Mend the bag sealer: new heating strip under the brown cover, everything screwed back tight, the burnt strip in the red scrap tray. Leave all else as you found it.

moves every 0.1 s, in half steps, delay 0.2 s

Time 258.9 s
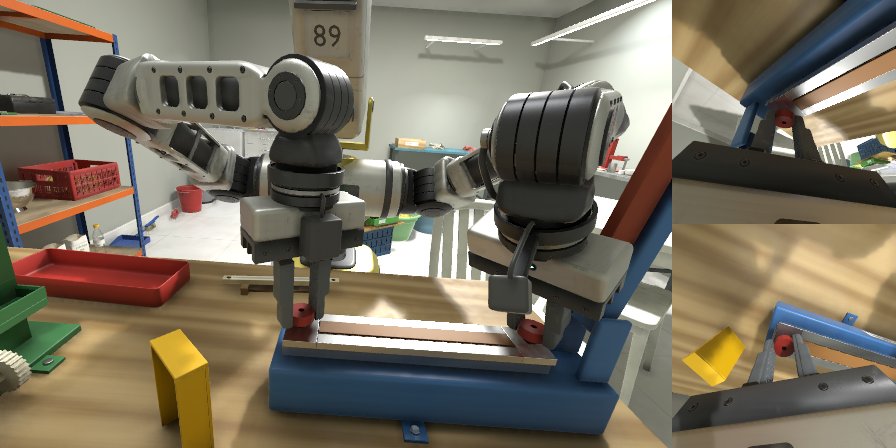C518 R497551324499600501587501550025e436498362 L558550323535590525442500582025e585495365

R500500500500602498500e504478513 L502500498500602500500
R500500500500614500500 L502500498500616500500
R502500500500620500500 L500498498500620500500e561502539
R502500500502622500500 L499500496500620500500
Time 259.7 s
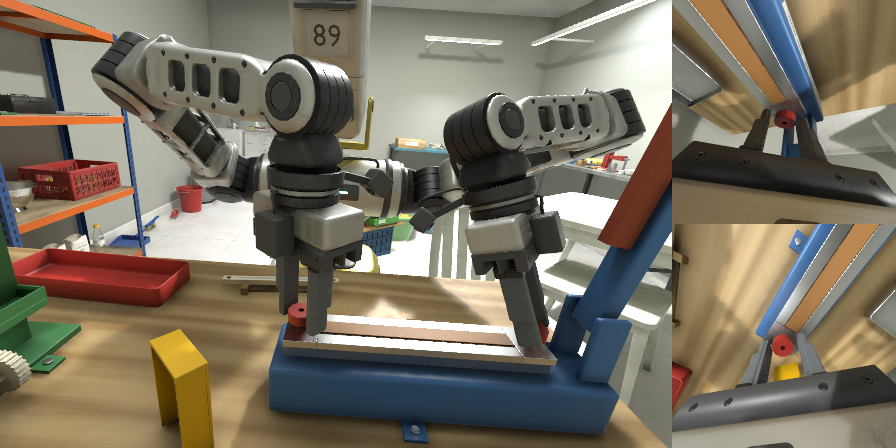C518 R497551324500600500561500421036e439490367 L558550321529591469574500568036e604497377

R500500500500562500464 L498500500500562500464
R500500500500512500500 L500502500500512500500
R500500500500464500500e496506497 L500500500500464500500
R500500498500424500500 L502500500502422500500e450458467
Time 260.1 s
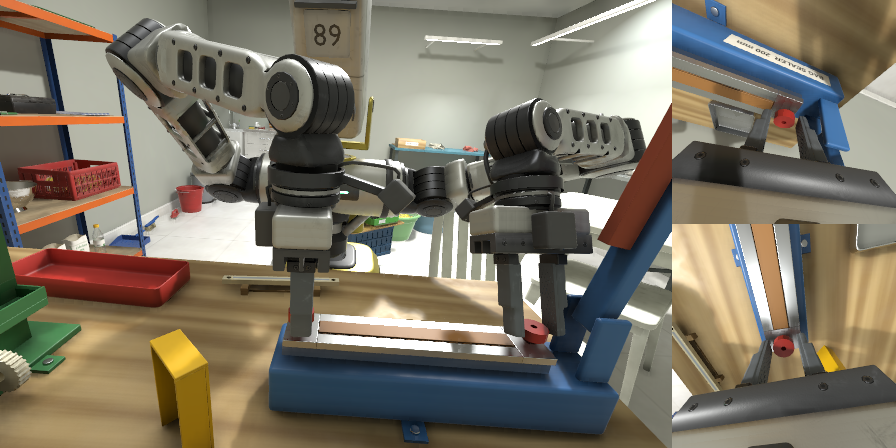C518 R497551324500600500499500400028e441486370 L558550321503590458600500508027e616505385

R498500498500398500500 L502500500502398500500
R498500498498384498500 L502500500500384500500
R498500498498378498500e484524486 L502500502500380500500e418464452
R500500498498378500500 L500500502500378500500
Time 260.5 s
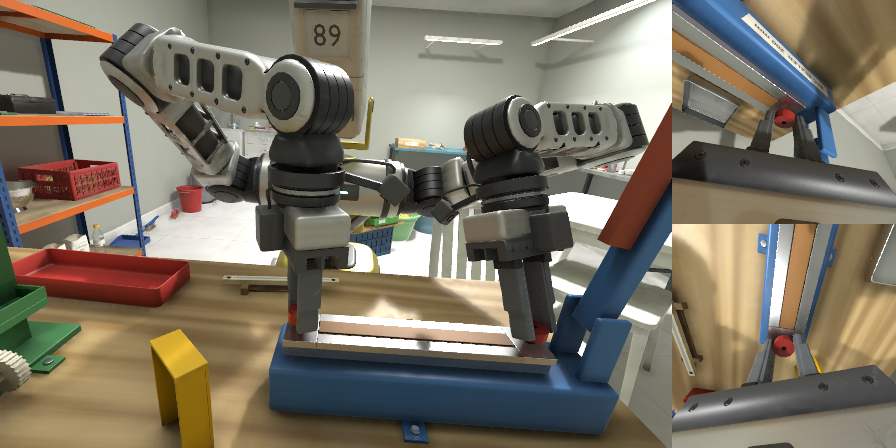C518 R497551324500600500545500411027e439489368 L558550321522591464585500553027e608498379

R500500498498378500500 L500500502500378500500
R501500496500382500500e490524484 L500500502500382500500e444498466
R501500496498388500500 L498500502500390500500
R501500496498408500500 L498500500498410500500
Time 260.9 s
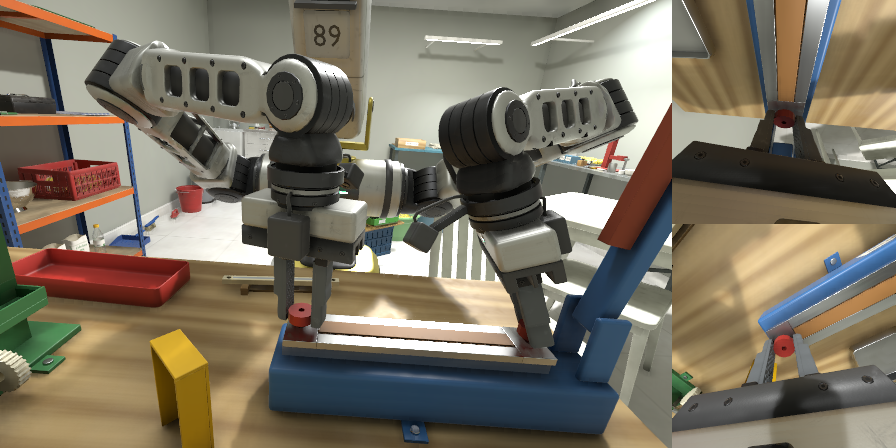C518 R497551324500600500598500480027e436495364 L558550322542591495511500599027e592494369

R501500496498434498500 L498502500500436500500
R501500496498464498500 L498500500500466500500
R503498496 L498498498
R503494496 L498494498498500502500
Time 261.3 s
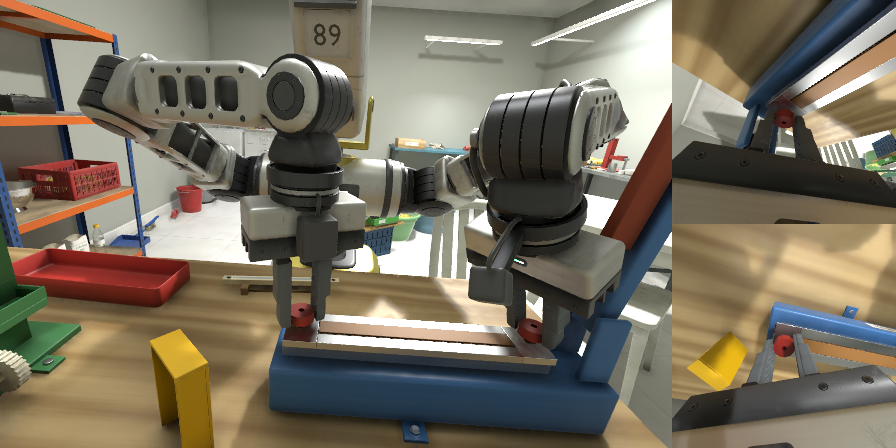C518 R497551324500600501589500545027e435499362 L558550322536590523447500585027e585495365

R503492496 L498494498
L500494498
R500496498
hold
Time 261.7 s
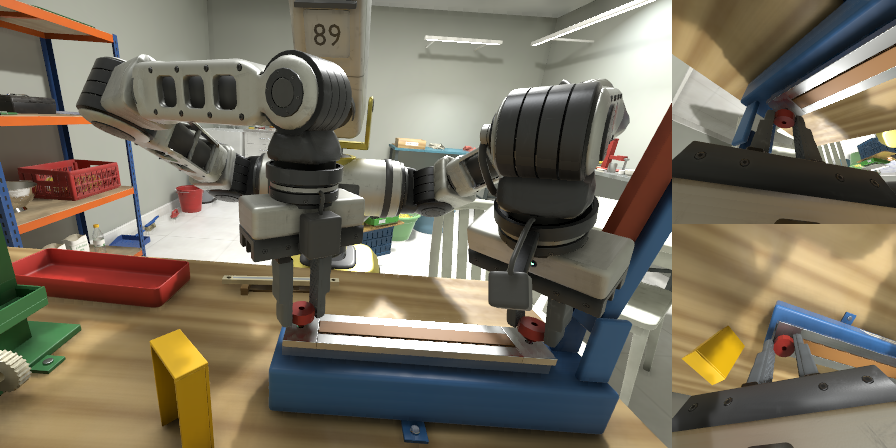C518 R497550324500600501586500550027e435499362 L558549322535590525442500582027e585495365

hold
R500480500 L500482502
R499464506e505480511 L501466506500506500500
R494466525e492476517 L503468525500516500500
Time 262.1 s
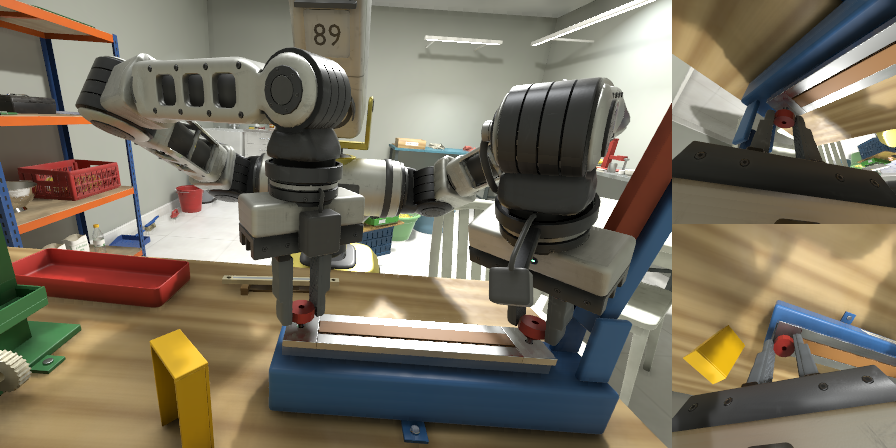C518 R497550324500600500586500550027e435499362 L558549322535591524443500582027e585495365

R487480549e473480520 L508482544500530500500e530478534
R480490574e454480526 L513492568500546500500e550478547
R475498591e445482531 L514500587500556500500e563486553
R475514595e446488529 L514516587500556500500e562498549
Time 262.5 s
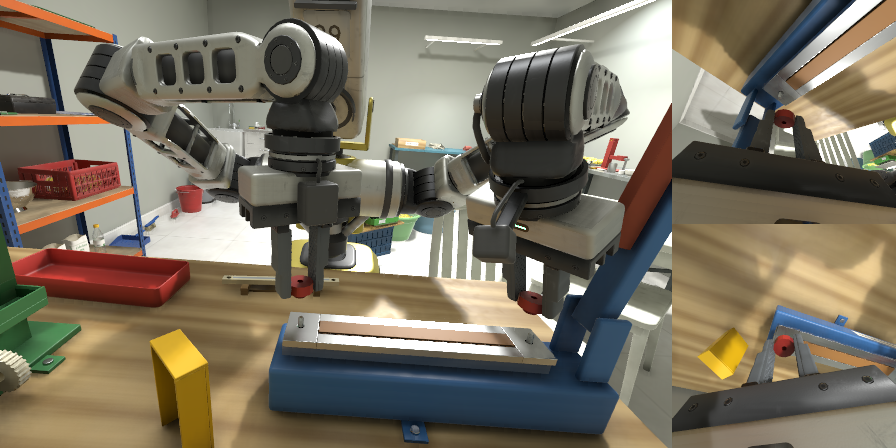C518 R495544329500600500587500550027e432495365 L559543327537591520453500588027e588491369

R476528585e455496522 L512530574502552500500
R483540562e468504512 L507542553502538500500
R491550539e482512501 L503550535502522500500
R493558519e491516493 L501556518502510500500
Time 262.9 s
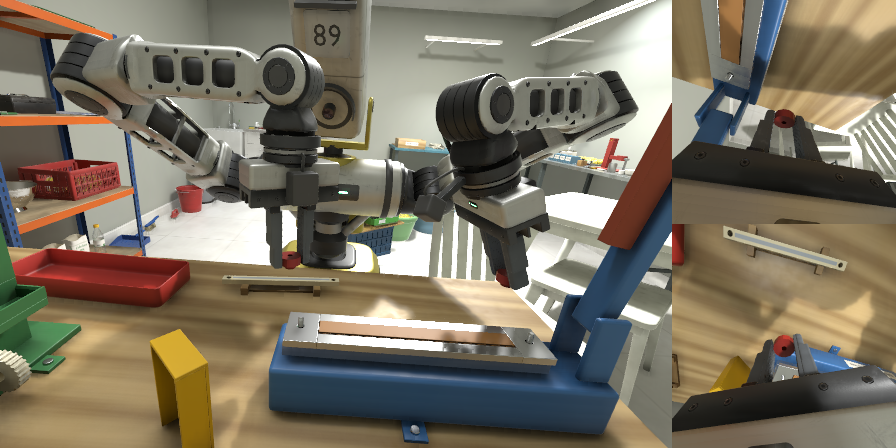C518 R490547348500600499587500550027e421492371 L562546345542591503492501600027e601490380

R497560510 L501560506500506500500
R499560504 L500560502
R500562500 L500560500
R500558500 L500556500
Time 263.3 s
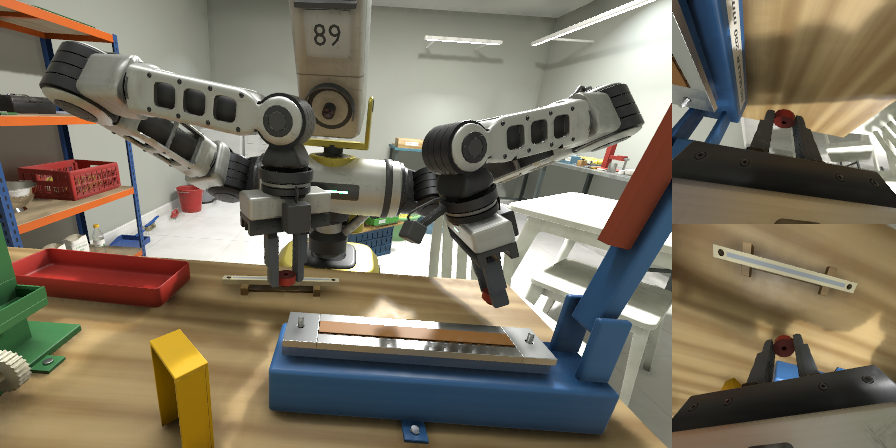C518 R488558354500600500587500550027e418495370 L562558350542591498503500600027e604494379

R500550500 L500550500
R500530500e507506495 L500530500
hold
hold
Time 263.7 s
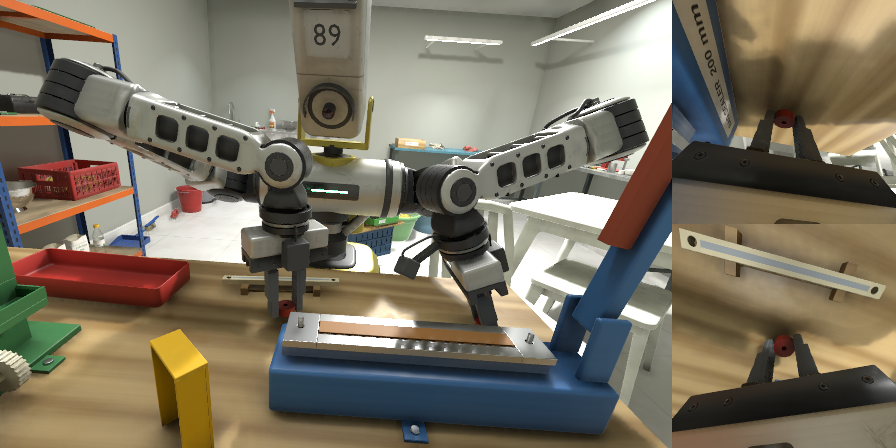C518 R488570354500600500587500550027e418500367 L563570350542591498504500600027e604499375

hold
R500500500500500500513 L500502500500500500513
hold
hold
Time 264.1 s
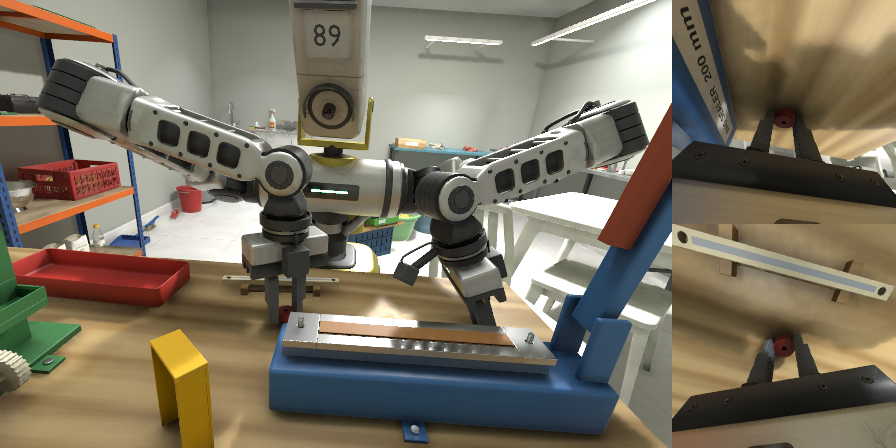C518 R488572354500600500587500550027e419500367 L563571350543590498504500600027e604499375

hold
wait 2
R500472498 L500470500
R500444498 L500440500e501474522
R500418500 L500414500e502466531
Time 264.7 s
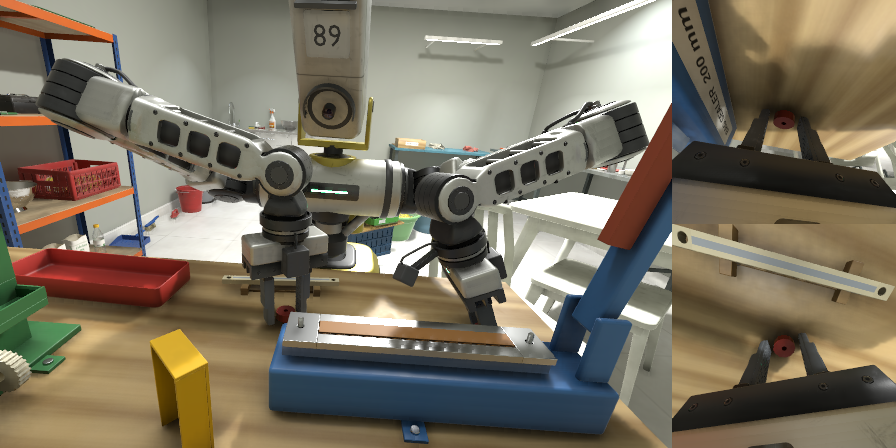C518 R488572354500600500587500550040e419500367 L563571350543590498504500600040e604499374

R500408502 L498404498502500502532e500468530
R498404502500506500500 L487410492501500504500
R498412502500514500500 L472428482501500508500
R495432505502530500500e502468527 L452454465500500514500
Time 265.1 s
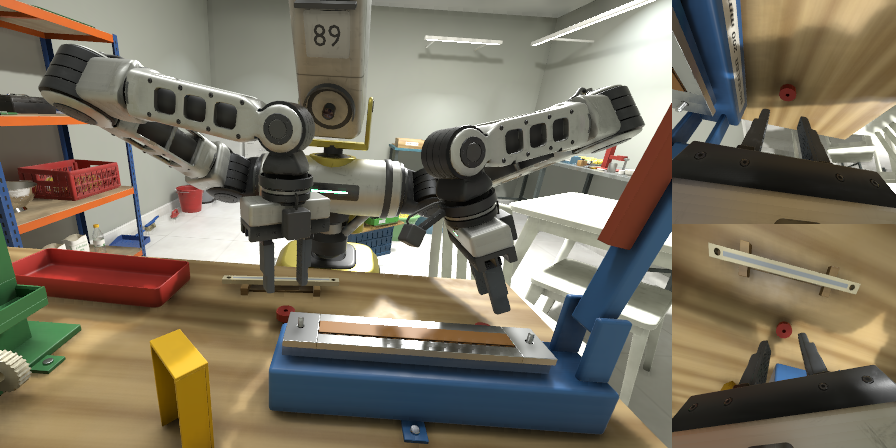C518 R488556354500600500587500550040e418494371 L562555349542591498504500600045e604493380

R493452509502546500500e502468529 L434476452501500522500
R490472511500560502500e498472528 L419492444500500526500
R488488511500568500500e496476526 L410500437500500528500
R488498512502574500500e494478527 L408504435500500530500
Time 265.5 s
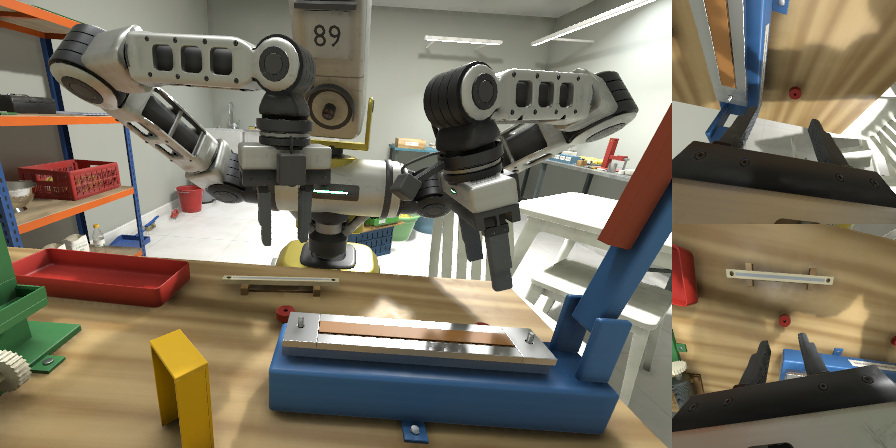C518 R487541356500600500595500530040e418487377 L553543343532595499504500600072e599490378

R488500512502580500500e494478529 L408504437500500530500
R488500512500578500500e496478530 L419504442500500528500
R490500511500566500500e494482525 L434502452501500522500
R495500507500540500500e498490516 L461502472500500514500
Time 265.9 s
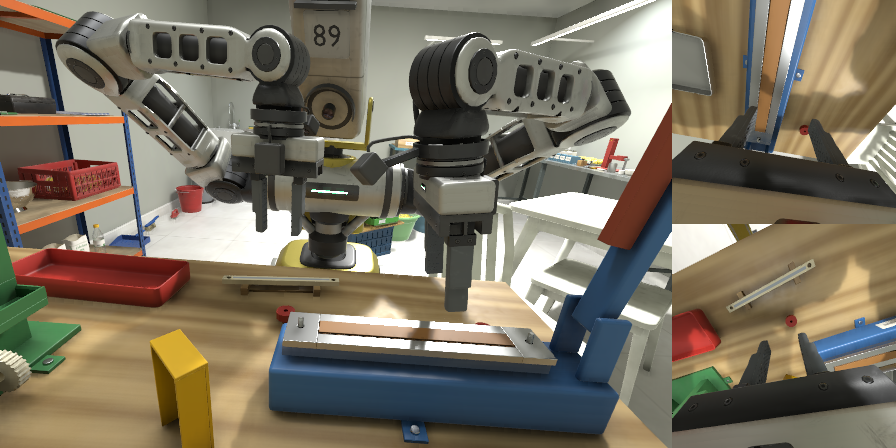C518 R485539358500600500597500477040e417482383 L533543329511599500503500600072e588492369

hold
R500500500500502500500
hold
L500500500
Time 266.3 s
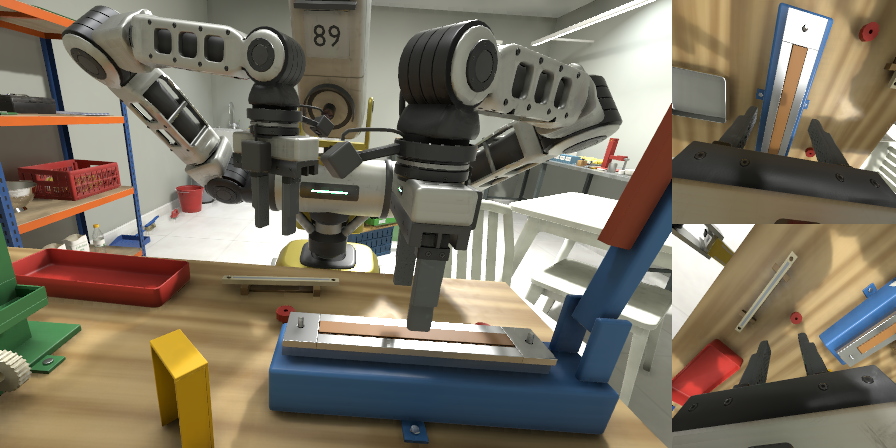C518 R483539360500600500585500447040e416480386 L524544323500600500504500600072e583494365

hold
L500508500
L500522500
L500536500
L498542500
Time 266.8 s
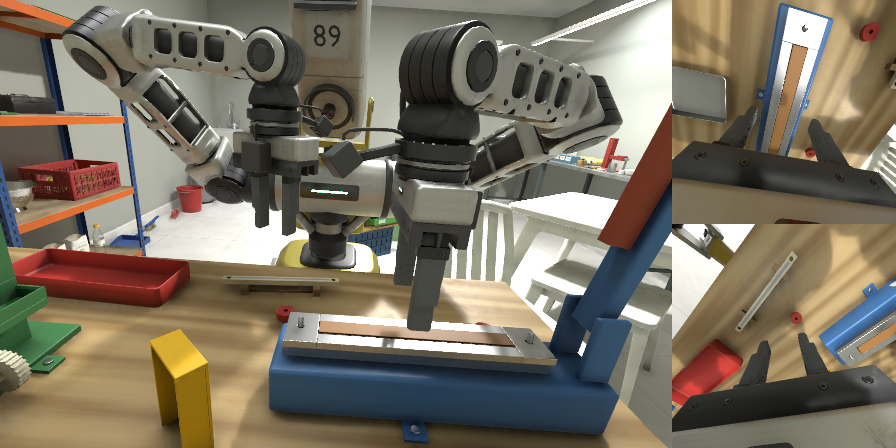C518 R483539360500600500585500447040e416480386 L524544323500600500504500600072e583494365

L498540502
L500532500
L502522500
L500512500
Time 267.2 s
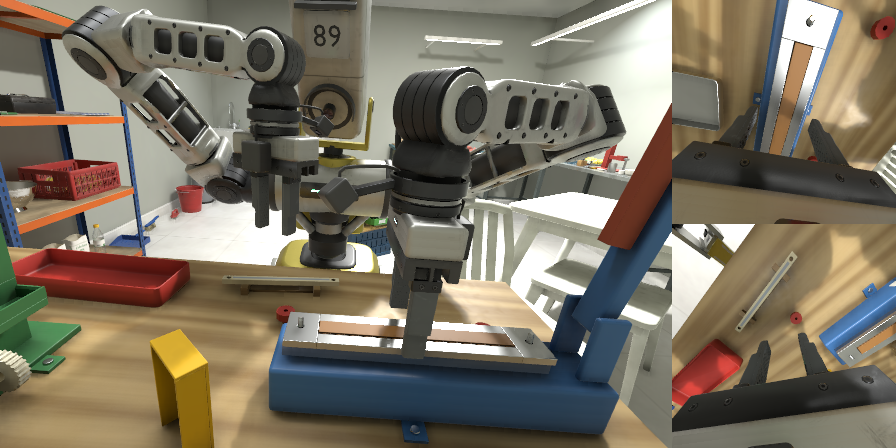C518 R483539359500600500585500447040e416480386 L524552323500600500504500600072e584497363

L500504500
hold
L500500500500500500460
L500500500500500500460
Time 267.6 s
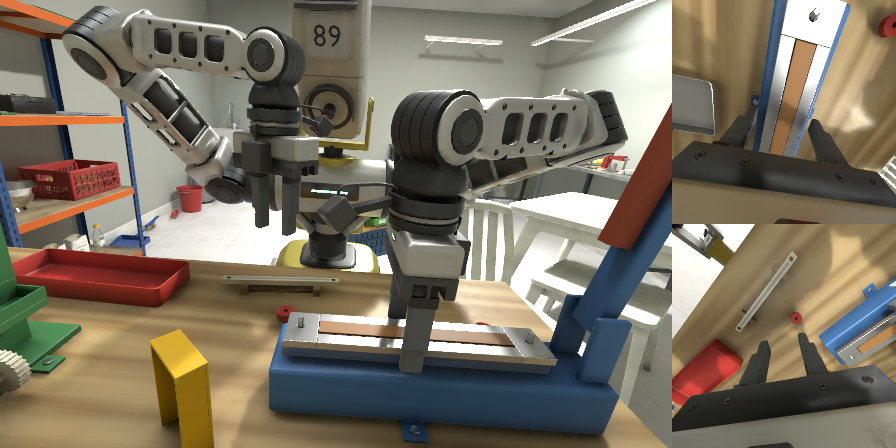C518 R483539359500600500585500447040e416480386 L524555323500600500504500600072e585498363

L500500500500500500460
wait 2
L500500500500500500460
L500500500500500500490
L500498500500500500490
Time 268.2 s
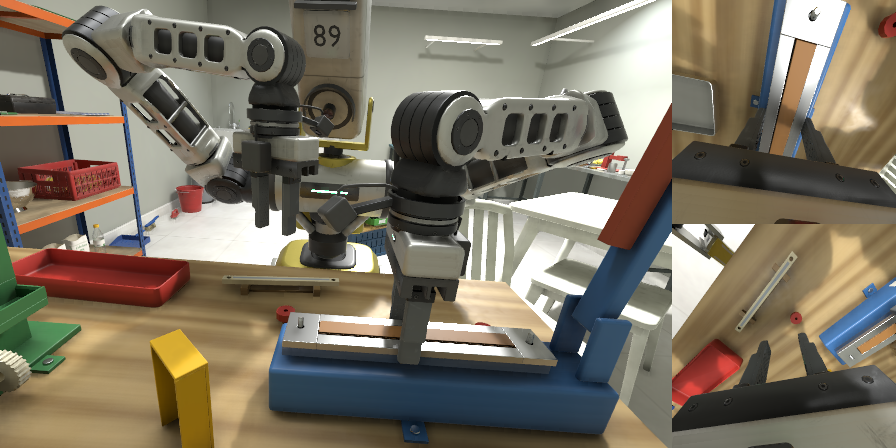C518 R483539359500600500585500447040e416480386 L524555323500600500504500600049e585498362

L500498500500500500490
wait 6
L500498502
hold
hold
hold
L500470500e495482507
L502438502
L503418508
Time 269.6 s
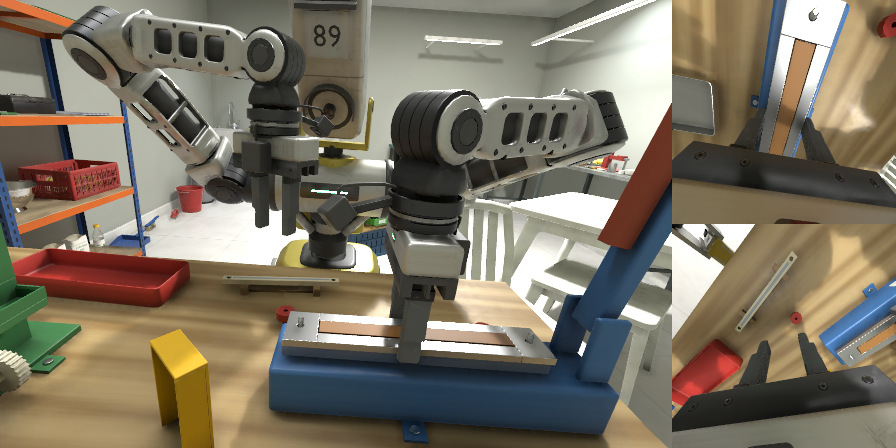C518 R483539359500600500585500447040e416480386 L524555323500600500504500600049e585498363

L507416519
L517432541
L527456564
L537480582e556486548
